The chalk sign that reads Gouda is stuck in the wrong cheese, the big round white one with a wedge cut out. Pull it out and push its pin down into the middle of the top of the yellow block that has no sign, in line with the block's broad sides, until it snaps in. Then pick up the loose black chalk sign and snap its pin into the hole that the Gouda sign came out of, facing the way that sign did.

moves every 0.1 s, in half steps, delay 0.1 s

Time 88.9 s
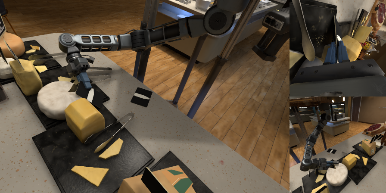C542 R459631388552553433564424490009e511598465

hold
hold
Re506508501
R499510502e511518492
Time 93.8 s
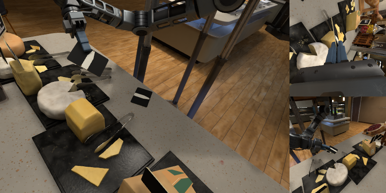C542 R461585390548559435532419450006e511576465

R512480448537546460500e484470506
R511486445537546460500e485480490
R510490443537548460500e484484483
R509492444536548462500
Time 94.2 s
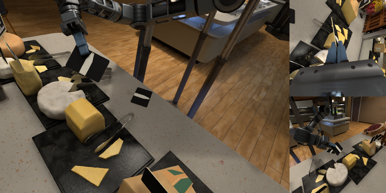C542 R464581376545564437484437424006e507569466

R509494444536548462500
R509498444534548463500
R508504442531548464500
R507508445529544468500
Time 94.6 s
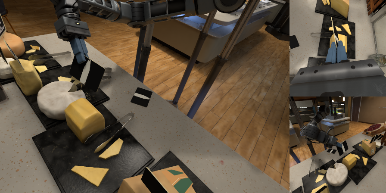C542 R465581366541568439448463423006e503566462

R508512453520532477500
R506512465511520486500
R504512478506512492500
R503508490
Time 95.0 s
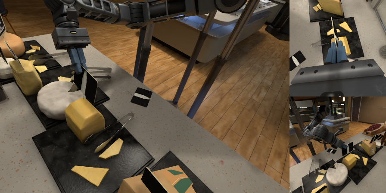C542 R466584355539570440426486435006e501565456

hold
hold
hold
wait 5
R500500500
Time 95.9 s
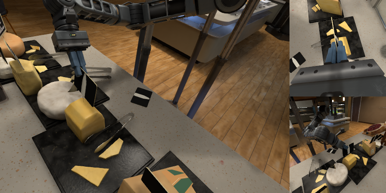C542 R466586354539570440424488436006e501566455

R501506498
R503508499
R502506501
R501506503
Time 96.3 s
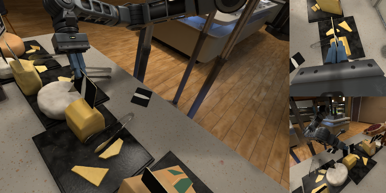C542 R466587353539570440424488436006e502566454

R501508503
R503510504
R504510502
R504508502
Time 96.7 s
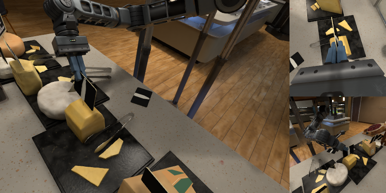C542 R466590353539570440424488436006e502568454

R501506503
R501506503
R501508503
R503506504
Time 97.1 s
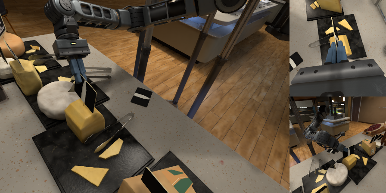C542 R466592353539570440424488436006e503569454

R503504504
R503504504
R501504503502500501500
R501496503500500500500
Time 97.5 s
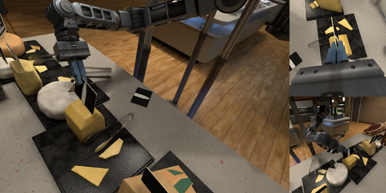C542 R466594353539570440424487436006e503570454

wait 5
R503496504502500501500
hold
hold
R502498505500500500516
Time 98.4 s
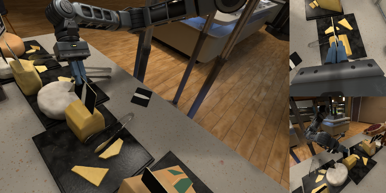C542 R466594353538570440424487436006e503570454

hold
hold
hold
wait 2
R502496501
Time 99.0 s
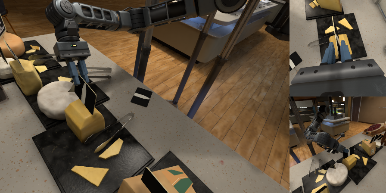C542 R466594353538570440424487436023e503570454

hold
hold
hold
Re494484508
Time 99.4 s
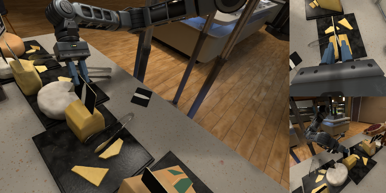C542 R466594353538570440424487436022e503570454

R502494501e485460522
Re478442527
Re478434527
Re479430525
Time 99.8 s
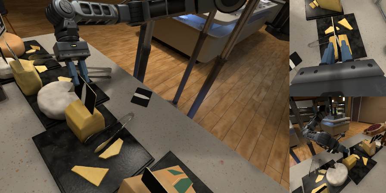C542 R466594353539570440424487436022e501563457

R501494503e480428519
Re480428513
Re481426506
R501494503e483424503
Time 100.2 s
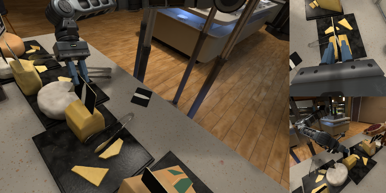C542 R466594353539570440424488436022e497548461

R500494500e485428495
Re488432492
R502494501499500502540e488432488
R502488505499500502540e494452495
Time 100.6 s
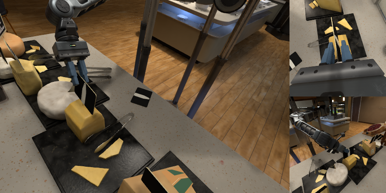C542 R466594353539570440424488436022e493533461

R501482507500500500540e499482502
R500468513500500500540e502490510
R499452520500500500540
R515442528499500502540
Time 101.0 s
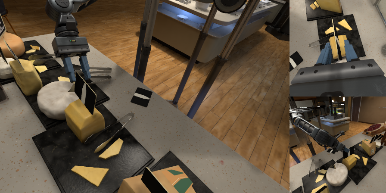C542 R466590354539570440424488436043e493526461

R541444534501498503540
R567462541501488512538
R584486543501476525500e526454557
R589512546503462539500e525446545
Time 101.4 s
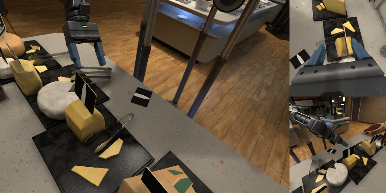C542 R475581362537573443428483432079e496519470

R588528547506448552500e519420520
R580540550509438555500e514418503
R577548553513434555500
R570558552516432550500
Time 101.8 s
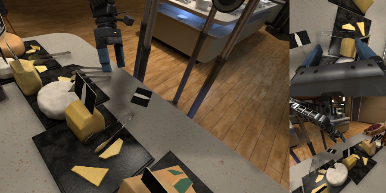C542 R493588372527587459470467411094e500504476

R564562551520428545500
R560568551523426540500e485496466
R555570551525426536500e480510459
R549576551524424532500e474520452
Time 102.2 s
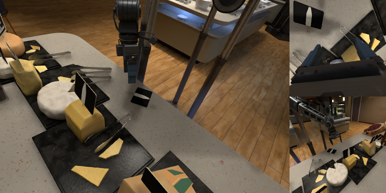C542 R505600381514597479521476405094e500497471

R544578546523424525500e473548460
R542582543516424517500e477564469
R539586539511424510500e482564473
R531586533506430505500e485558475
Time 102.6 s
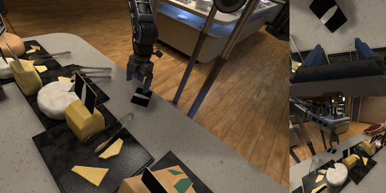C542 R515620391501600498576498435094e495506463

R527588527502438501500e494580495
R518578518500456500500
R512564512500476500500e510594529
R506546505500488500500e513580528
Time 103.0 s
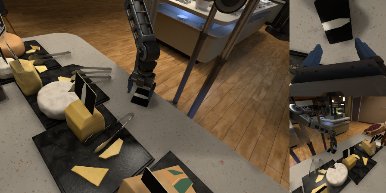C542 R520638396500600500595500470094e493521461

R503528504
R502512501500500500500
hold
hold
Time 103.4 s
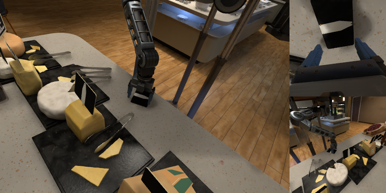C542 R521643396500600500596500473094e494532464

hold
R502500501
R504504502
R507506504500498500500
R507508504
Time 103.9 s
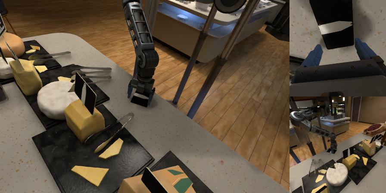C542 R521644396500600500596500473094e494533464

R507508504
R505508503
R503508504e506520510
R501508503e511528519
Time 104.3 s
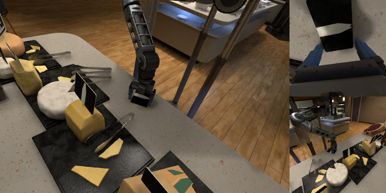C542 R522647396500600500596500473094e495535464

R501508503e512530517
R502508501e507522508
R502508501e505516504
R501498503e499498497
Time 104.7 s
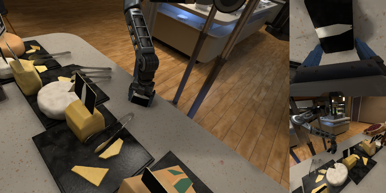C542 R522648396500600500596500474093e497540467

Re498498495
R502496501
hold
hold
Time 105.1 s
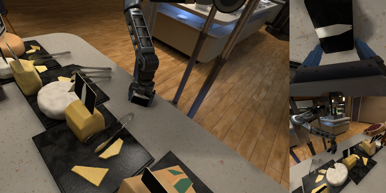C542 R522648396500600500596500473094e496539467

hold
R501498503500500500495
hold
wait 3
R499496502501498503495
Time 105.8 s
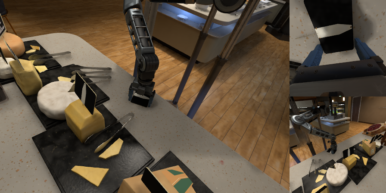C542 R522648396500600500596500473089e496540467

hold
R501498503500500500500
hold
R502498501500500500495
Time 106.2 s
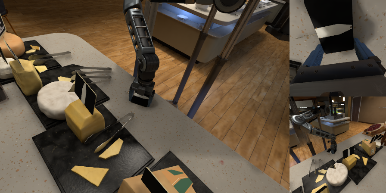C542 R522648396500600500597500474088e496539467

hold
hold
hold
R501494503
R501488503500498500500
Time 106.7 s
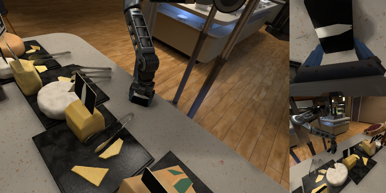C542 R522648396500600500597500474088e496539467

R499476502500490500500
R500468500500482500500
R497458501500470500500
R494448504500458500500
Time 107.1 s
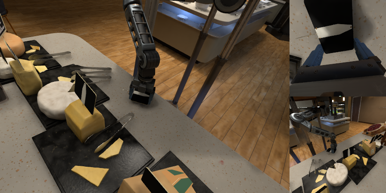C542 R522644396500600500598500480088e495535466

R487438505500448500500e494426495
R481432506502440501500
R473432509506436505500e498416490
R466434510509436509500e504432493
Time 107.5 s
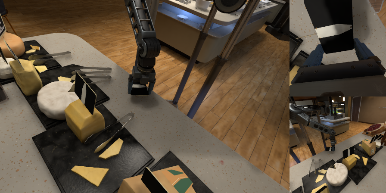C542 R519631397498600501597501522088e494520464

R458438513515434514500e504446497
R450442516520434519500e504456497
R445446518526436524500e501466485
R438448517532436527500e498472477
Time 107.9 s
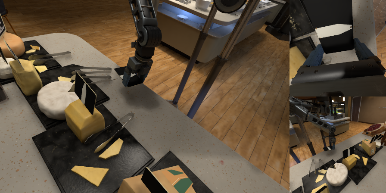C542 R509619400485598509575506565088e495507463

R436454518539438526500e494490475
R431456518543442526500e493500479
R430460517546442525500e493502470
R428462516551444523500e491502464
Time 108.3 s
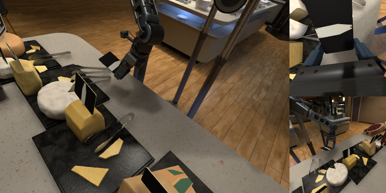C542 R495610403459589523539494592088e494504459

R428466516555448520500e490510466
R426470511558450517500e489500454
R425472508561450516500e490500453
R425474503563452517500e491496440
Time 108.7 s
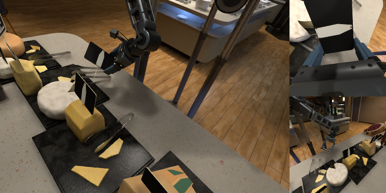C542 R478604405437570534505460591088e492504451

R426476502565454516500e491506445
R426478493568454515500e493506437
R427482485568456515500e493520446
R431484473569460518500e492534452
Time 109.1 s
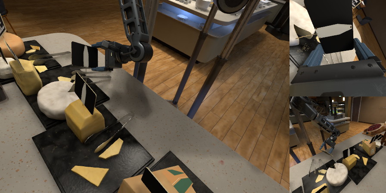C542 R464600405420547537487426566088e490505439

R441488462559466520500e494548453
R450492451550470520500e495550460
R465496449537476520500e498548459
R475498455523482520500e499540466
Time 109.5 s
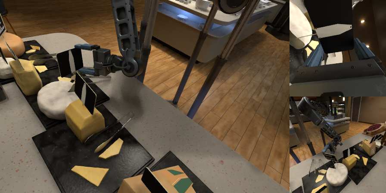C542 R450598395405516527489403519088e489513429

R484498459511486514500e501536476
R489500468505490509500e500526491
R494498479500492504500e497518501
R496496489e499510506
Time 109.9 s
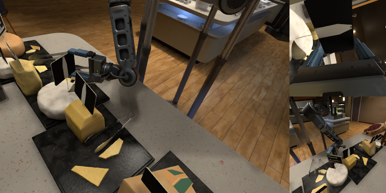C542 R446599387402505519497401511088e489520424

R499498497e498510508
Re498508504
hold
hold
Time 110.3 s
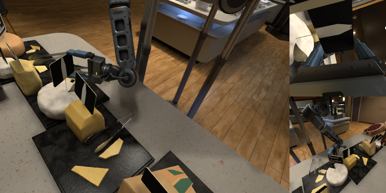C542 R446599385402505518497401511088e489522425

hold
R503502504500498500500
R503506504e499510511
R504508502501498498500e499516515
R503508504e499516515
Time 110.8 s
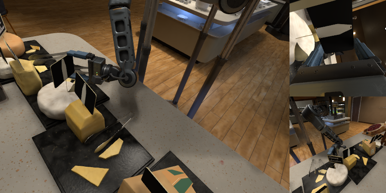C542 R446600386402505517497401511088e489523426

R503508504e499514515
R503510504e500520513
R501506503498498499500e500516518
R501510503e501522516
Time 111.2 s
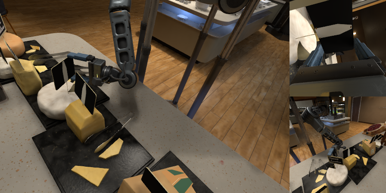C542 R446602386402506516496401511088e489527429

R501508503500500500500e501520516
R503506504e502524514
R503508504e502522514
R501508503e503524512
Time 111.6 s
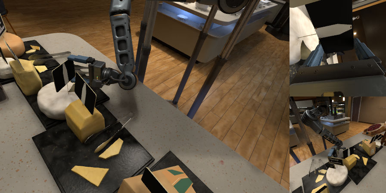C542 R446605386402506516496401511088e489531432

R501508503e503522512
R503508504e503520512
R503506504e503518512
Re503516508
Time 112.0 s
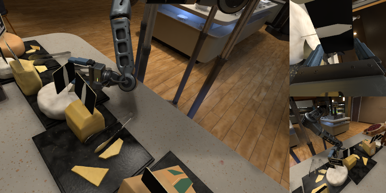C542 R446607386401506516496401511088e490536435

R501496503
hold
hold
hold
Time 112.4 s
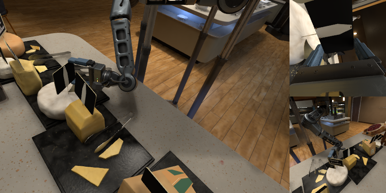C542 R446607386401506516495401511088e490537436

hold
hold
R503496504500500500510
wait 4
R502496501
hold
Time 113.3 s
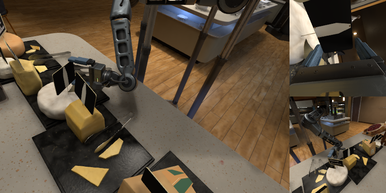C542 R446607386401506516495401511094e490537436

R506496501500500496500
R513496502497500488500e502502528
R521492499493502472500e502492546
R531488495491502454500e501470552
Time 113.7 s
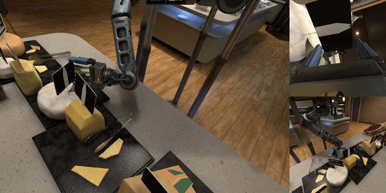C542 R448607385402513516489401512094e490537438

R528476489490502442500e501446554
R517468484487502436500e503440557
R502464477484500432500e504424551
R492464471481494433495
